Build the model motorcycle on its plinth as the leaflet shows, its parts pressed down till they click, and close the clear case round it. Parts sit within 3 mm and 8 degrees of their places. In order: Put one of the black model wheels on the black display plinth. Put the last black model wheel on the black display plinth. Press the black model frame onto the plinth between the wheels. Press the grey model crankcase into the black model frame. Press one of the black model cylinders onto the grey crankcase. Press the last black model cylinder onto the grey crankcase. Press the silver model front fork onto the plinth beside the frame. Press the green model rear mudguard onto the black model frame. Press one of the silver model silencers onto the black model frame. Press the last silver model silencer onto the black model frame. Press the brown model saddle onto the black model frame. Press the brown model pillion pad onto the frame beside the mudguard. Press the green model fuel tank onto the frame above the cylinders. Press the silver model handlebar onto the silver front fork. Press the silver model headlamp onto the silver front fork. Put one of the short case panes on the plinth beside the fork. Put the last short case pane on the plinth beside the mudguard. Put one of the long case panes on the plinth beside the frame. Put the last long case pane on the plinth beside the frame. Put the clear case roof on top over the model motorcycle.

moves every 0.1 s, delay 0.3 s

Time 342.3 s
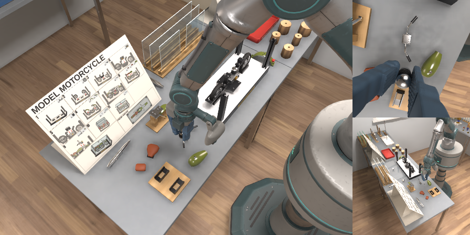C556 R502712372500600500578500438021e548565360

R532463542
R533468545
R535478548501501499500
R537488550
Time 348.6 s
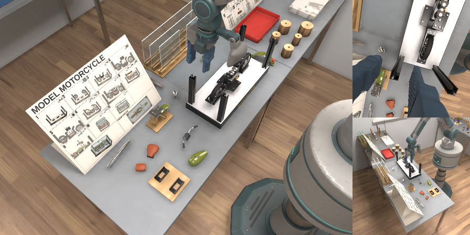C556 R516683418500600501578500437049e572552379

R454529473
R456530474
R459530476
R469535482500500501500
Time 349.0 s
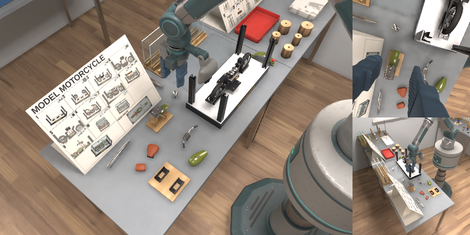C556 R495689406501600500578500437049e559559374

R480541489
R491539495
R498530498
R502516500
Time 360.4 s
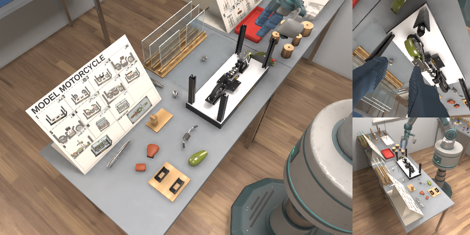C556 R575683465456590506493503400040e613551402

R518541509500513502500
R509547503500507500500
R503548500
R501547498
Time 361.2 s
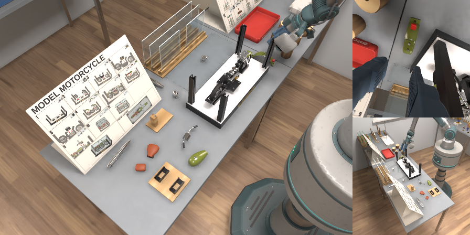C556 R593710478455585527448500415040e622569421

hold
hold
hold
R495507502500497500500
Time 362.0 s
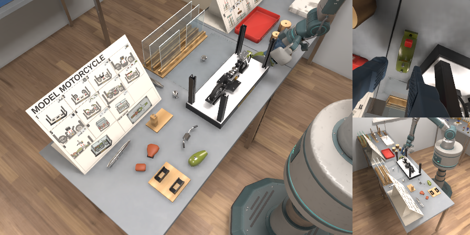C556 R592724478454585527449500414040e622581428

R498504503
R500500501
hold
R501499499500500500473
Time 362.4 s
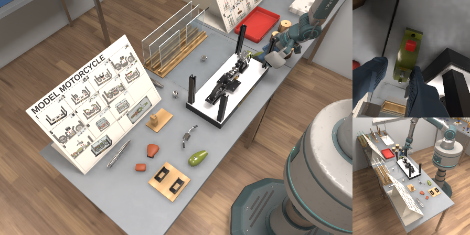C556 R588731480454585526451500413040e620588432

hold
hold
hold
hold
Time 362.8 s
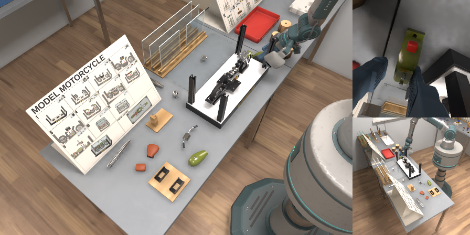C556 R589732481454585526451500413040e620588432

hold
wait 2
R500486499
R500471499
R500456499
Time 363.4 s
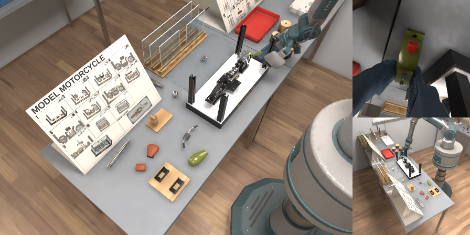C556 R589732481454585525451500413025e620588432

R499447498
R499443499
R500445499
R500456499
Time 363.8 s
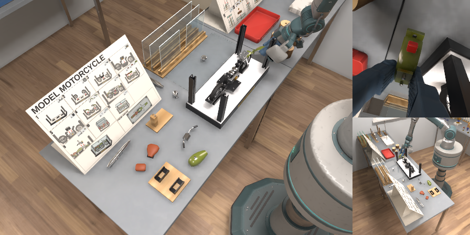C556 R589721481454585526451500413025e620579427

R500469499
R500484500
hold
R500498499
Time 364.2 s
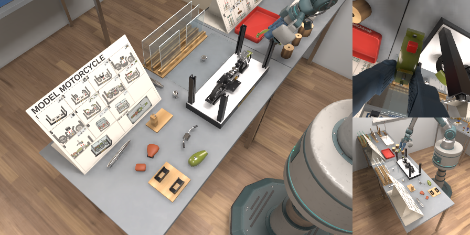C556 R589699481454585526451500413025e620563416

hold
R500498498501500500500
hold
B500496500
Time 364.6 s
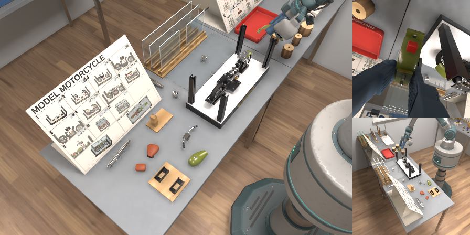C556 R588696481454585525451499413025e620561414

B500484500
B500472500
B500468500
B500476500
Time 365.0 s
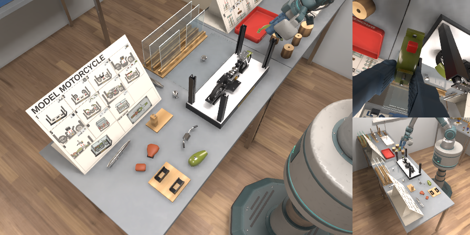C556 R589695481454585526451500413025e621561414

hold
hold
hold
hold
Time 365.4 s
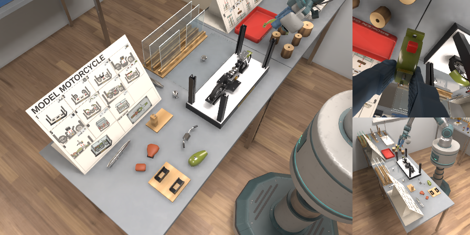C556 R597696491453585525451499413025e628561423

hold
hold
hold
R497487495499501500500
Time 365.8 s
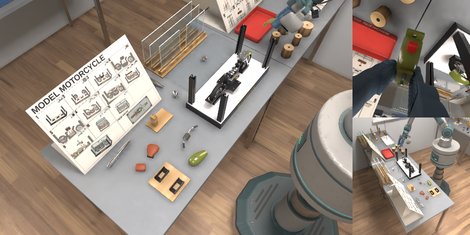C556 R596695490454585526451500413025e628561423

R491475491496502499500
R479471480490506497500
R467473470484509496500
R459475463480511496500
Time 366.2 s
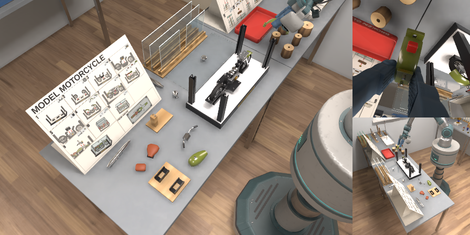C556 R596694490454585526451499413025e628560422

R458477460479513496500
R459483456479515494500
R460490452480517491500
R463499449481520487500
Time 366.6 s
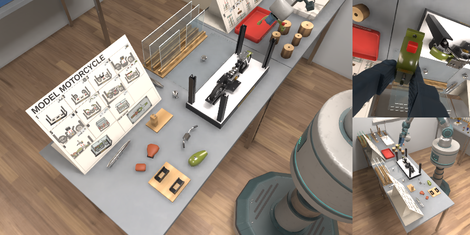C556 R583683479460591512440485421025e619551411

R467506448483522483500
R472511450488525480500
R476512454494526478500
R480512459501527478500
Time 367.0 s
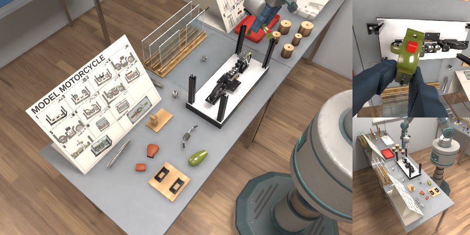C556 R566679459474596494420475446025e608548403

R482512465506528479500
R482512470512528482500
R480513477518527486500
R478513482522525490500
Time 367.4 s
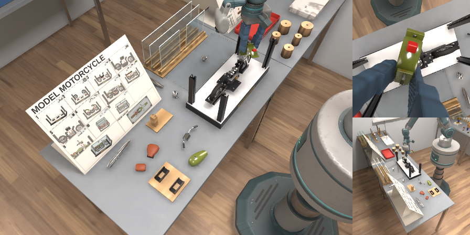C556 R555684440501599489401499483025e593549397

R475513485525524495500
R472512487527523499500
R472512488528522501500
R474513490526519501500
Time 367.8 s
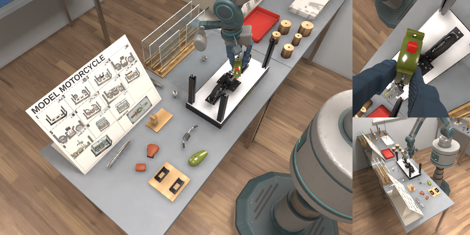C556 R546690430523597507405520525025e578553389

R483516494518512501500
R493516497509505501500
R500509500503502501500
hold
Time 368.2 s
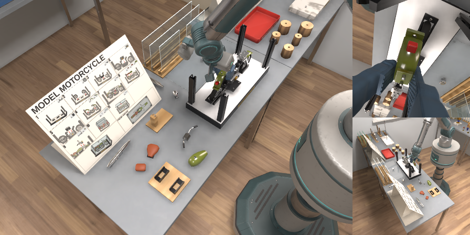C556 R534696425531588535419504559025e563561380

hold
hold
hold
hold
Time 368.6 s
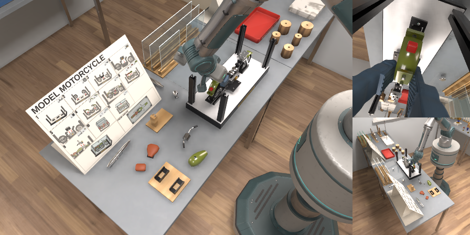C556 R532701424532585541422499563025e558565378

R502499501
R503499501
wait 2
R501500500
R500508501501501500500
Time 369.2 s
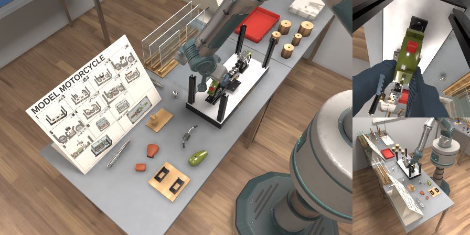C556 R532701424532585541422499563025e558565379

R500517503
R500519502
R501516501
R502512499
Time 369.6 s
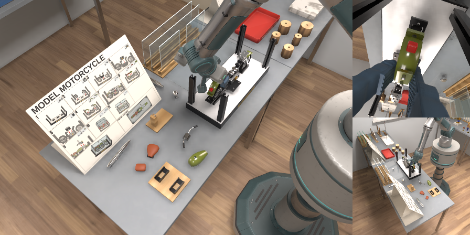C556 R532703425533585541423499564025e557567379

R502508499
R501503500
hold
hold
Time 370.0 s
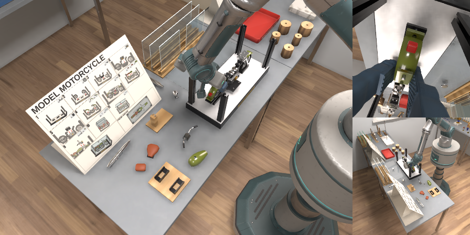C556 R532710425532585541423498564025e554572381

hold
R502503500
R502506500
R501505500
hold
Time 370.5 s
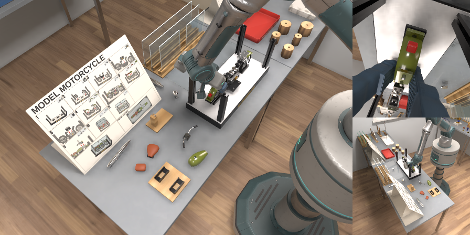C556 R532711425532585541423498564025e553573381

hold
R501501500
R501500500500500500500
R501499500
R501498500
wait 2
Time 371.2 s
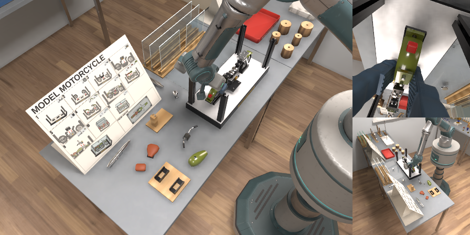C556 R532712425532585542423498564025e552574381

R501497500
hold
hold
R501498500
R501499500500500500515
R501499500500500500509
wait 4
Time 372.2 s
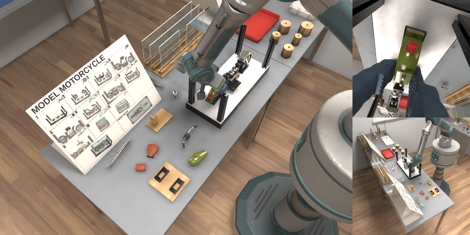C556 R532712425532585542423498564035e552574381

R501499500
R499499502
R497497503
R498489503
R500478501
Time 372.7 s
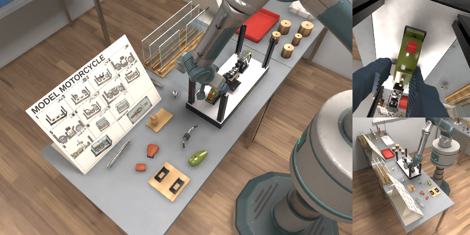C556 R532712425532585542423498564034e552574381

R500465500500498500500
R498456499498495499500
R491457498494484496500
R484463498491473493500
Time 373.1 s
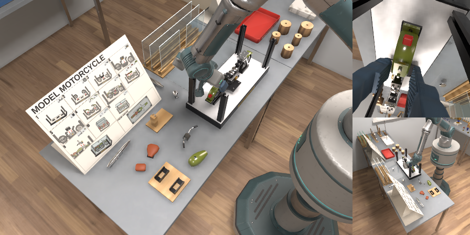C556 R531708426533585541423498564034e554571381

R480472497491467490500
R479478496492466488500
R479481496493465487500
R478482496494464487500
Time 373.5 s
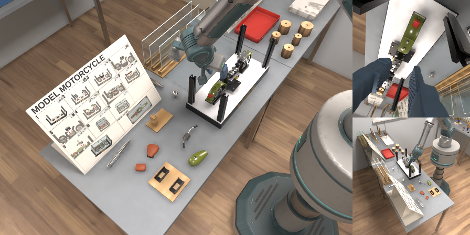C556 R527691426527587542411507544034e563560376

R479485496495464487500
R479487495495465487500
R479491494496465487500
R480494494496464487500
